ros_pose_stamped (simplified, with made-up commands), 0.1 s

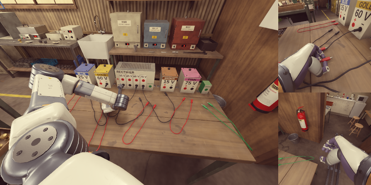R 525 -289 302, 42 28 -86, 55 -84 0, 22, tips 15 29 124, 21 65 126, 4 65 125, -12 66 122, -28 68 109. L 369 505 -3, 40 32 -86, 62 -79 0, 3, tips 18 -33 106, 18 -59 108, 7 -44 74, -10 -40 66, -21 -39 60. Base. Head 39 41. Camera 115 52 548, 59 47 -66, 62 -78 0
right_pose: {position: {x: 0.5248, y: -0.2892, z: 0.3024}, orientation: {x: -0.924, y: -0.276, z: -0.251, w: 0.077}}
right_gripper: {position: 0.0216}
right_thumb: {thumb_x: 0.0151, thumb_y: 0.0287, thumb_z: 0.1244}
right_index: {index_x: 0.0210, index_y: 0.0652, index_z: 0.1257}
right_middle: {middle_x: 0.0041, middle_y: 0.0653, middle_z: 0.1250}
right_ring: {ring_x: -0.0124, ring_y: 0.0662, ring_z: 0.1218}
right_little: {little_x: -0.0275, little_y: 0.0678, little_z: 0.1092}
left_pose: {position: {x: 0.3692, y: 0.5052, z: -0.0029}, orientation: {x: -0.913, y: -0.313, z: -0.248, w: 0.088}}
left_gripper: {position: 0.0033}
left_thumb: {thumb_x: 0.0176, thumb_y: -0.0332, thumb_z: 0.1065}
left_index: {index_x: 0.0182, index_y: -0.0592, index_z: 0.1084}
left_middle: {middle_x: 0.0067, middle_y: -0.0437, middle_z: 0.0741}
left_ring: {ring_x: -0.0101, ring_y: -0.0399, ring_z: 0.0662}
left_little: {little_x: -0.0215, little_y: -0.0387, little_z: 0.0600}
base: {forward: 0.0000, left: 0.0000, turn_left: 0.000}
head: {pan: 0.674, tilt: 0.719}

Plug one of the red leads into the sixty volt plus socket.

right_pose: {position: {x: 0.5252, y: -0.2888, z: 0.3023}, orientation: {x: -0.925, y: -0.276, z: -0.251, w: 0.077}}
right_gripper: {position: 0.0214}
right_thumb: {thumb_x: 0.0150, thumb_y: 0.0284, thumb_z: 0.1244}
right_index: {index_x: 0.0210, index_y: 0.0651, index_z: 0.1260}
right_middle: {middle_x: 0.0041, middle_y: 0.0648, middle_z: 0.1255}
right_ring: {ring_x: -0.0125, ring_y: 0.0664, ring_z: 0.1218}
right_little: {little_x: -0.0274, little_y: 0.0677, little_z: 0.1092}
left_pose: {position: {x: 0.3694, y: 0.5053, z: -0.0044}, orientation: {x: -0.912, y: -0.314, z: -0.249, w: 0.086}}
left_gripper: {position: 0.0000}
left_thumb: {thumb_x: 0.0176, thumb_y: -0.0344, thumb_z: 0.1064}
left_index: {index_x: 0.0188, index_y: -0.0556, index_z: 0.1082}
left_middle: {middle_x: 0.0066, middle_y: -0.0437, middle_z: 0.0742}
left_ring: {ring_x: -0.0101, ring_y: -0.0402, ring_z: 0.0656}
left_little: {little_x: -0.0213, little_y: -0.0386, little_z: 0.0600}
